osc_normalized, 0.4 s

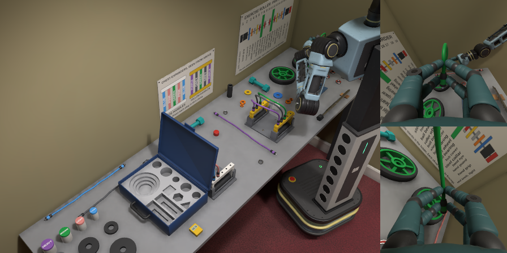R 495 -255 173, 84 48 -27, 52 -53 67, 1, tips 18 -8 132, 19 9 132, -19 12 131, -19 -12 131. L 367 -37 348, 49 -86 -14, -85 -44 -28, 1, tips 19 10 132, 19 -7 132, -19 -13 130, -19 11 131. Base. Camera -963 1439 1447, 65 -33 -68, -46 -89 0

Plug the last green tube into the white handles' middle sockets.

[0.003, 0.016, 0.003, 0.000, 0.000, 0.000, 1.00, 0.000, 0.000, 0.000, 0.000, 0.000, 0.000, 0.000, 0.000, 0.000, 0.000, 0.000, 0.000, 0.000, 0.020, 0.005, -0.012, -0.004, 0.000, 1.00, 0.000, 0.000, 0.000, 0.000, 0.000, 0.000, 0.000, 0.000, 0.000, 0.000, 0.000, 0.000, -0.003, 0.292, 0.244]
